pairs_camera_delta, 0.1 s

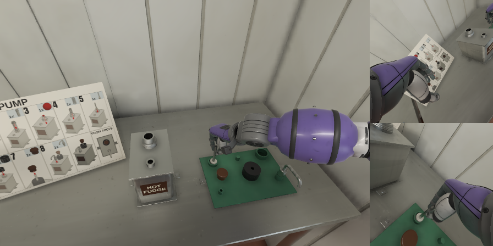R 108 94 637, -3 71 70, -46 -64 62, 0, tips 15 35 124, 16 55 125, 6 43 71, -10 40 63. L -418 98 317, -1 75 66, -12 65 -75, 37, tips 15 -21 125, 24 -73 125, 6 -73 126, -10 -40 66. Base. Head -17 41. Camera 1418, 0 -75 -66

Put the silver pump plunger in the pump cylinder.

R: position x=+0 y=-4 z=-3 grip=+1 thumb thumb_x=+1 thumb_y=+9 thumb_z=-2 index index_x=+1 index_y=-8 index_z=-2 middle middle_x=+0 middle_y=+0 middle_z=-3 ring ring_x=+0 ring_y=+0 ring_z=-2 | L: position x=+0 y=+0 z=+0 thumb thumb_x=+0 thumb_y=+0 thumb_z=+0 ring ring_x=+0 ring_y=+0 ring_z=+0 | base forward=+0 left=+0 turn_left=+0.0
